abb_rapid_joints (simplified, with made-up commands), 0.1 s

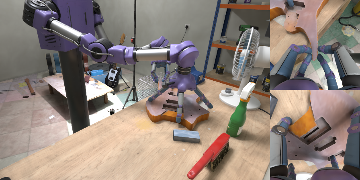R joints 61 -2 37 43 -121 -52, 782 -218 42, 0 4 -100, -10 99 4, 195, tips 0 -110 179, 145 0 159, 0 110 179, -146 0 158. L joints 23 -5 92 77 -128 115, 627 72 29, 14 -57 -81, -57 -71 41, 26, tips 0 25 176, 22 -6 174, 3 -20 174, -20 1 174. Camera 808 -1003 504, -28 85 -45, 95 32 2
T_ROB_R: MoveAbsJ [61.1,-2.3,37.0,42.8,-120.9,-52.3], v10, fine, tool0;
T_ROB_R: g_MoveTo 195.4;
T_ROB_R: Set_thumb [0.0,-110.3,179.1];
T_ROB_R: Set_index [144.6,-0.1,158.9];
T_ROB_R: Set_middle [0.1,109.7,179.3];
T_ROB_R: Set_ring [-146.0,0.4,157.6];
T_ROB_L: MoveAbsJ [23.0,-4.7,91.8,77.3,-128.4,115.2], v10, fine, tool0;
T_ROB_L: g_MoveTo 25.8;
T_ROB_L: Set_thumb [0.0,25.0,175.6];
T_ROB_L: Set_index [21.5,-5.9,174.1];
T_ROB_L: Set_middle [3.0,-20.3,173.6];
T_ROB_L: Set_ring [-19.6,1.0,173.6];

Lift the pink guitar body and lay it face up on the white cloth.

T_ROB_R: MoveAbsJ [56.3,-2.3,48.6,45.5,-125.3,-49.8], v500, fine, tool0;
T_ROB_R: Set_thumb [0.0,-109.6,179.2];
T_ROB_R: Set_index [146.4,-0.2,157.0];
T_ROB_R: Set_middle [0.2,109.6,179.3];
T_ROB_R: Set_ring [-145.4,0.9,157.9];
T_ROB_L: MoveAbsJ [23.1,-4.7,91.8,77.5,-128.5,115.3], v10, fine, tool0;
T_ROB_L: g_MoveTo 10.9;
T_ROB_L: Set_thumb [0.0,8.9,166.1];
T_ROB_L: Set_index [11.8,14.0,167.9];
T_ROB_L: Set_middle [-12.4,-1.9,160.5];
T_ROB_L: Set_ring [-1.6,-14.8,160.8];
